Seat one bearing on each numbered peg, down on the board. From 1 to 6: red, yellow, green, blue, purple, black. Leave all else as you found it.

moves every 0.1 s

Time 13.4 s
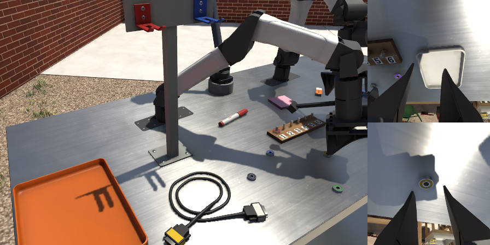C532 R600616399524597489541500591042 L626603458505598479597500523042

R499504497500500500500
R498504497500500499500
R497507497
R496508498500499500500
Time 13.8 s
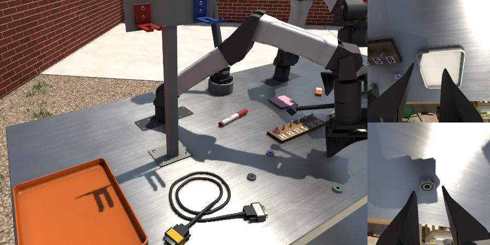C532 R600618398523597489542500591038 L626603458505598479597500523042

R499505498
R500504498500499499500
R500502498500500499500
R500502498499500500462
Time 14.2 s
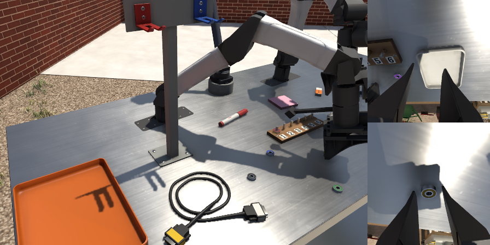C532 R599620398523597490541500591038 L626603458505598479597500523042

hold
hold
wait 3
R498488505500498499500
R494475513500497498500
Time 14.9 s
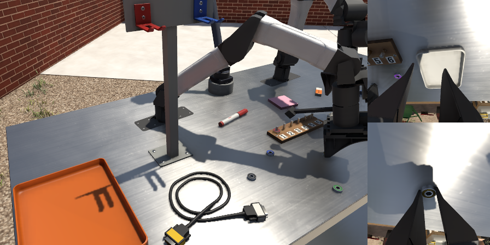C532 R599620399523597490540500592021 L626603458505598479597500523042

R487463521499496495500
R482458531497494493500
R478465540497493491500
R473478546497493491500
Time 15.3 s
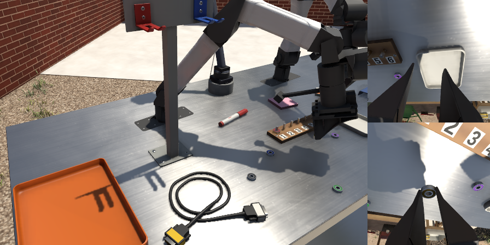C532 R592609408529595490535499594021 L626603458505598479597500523042

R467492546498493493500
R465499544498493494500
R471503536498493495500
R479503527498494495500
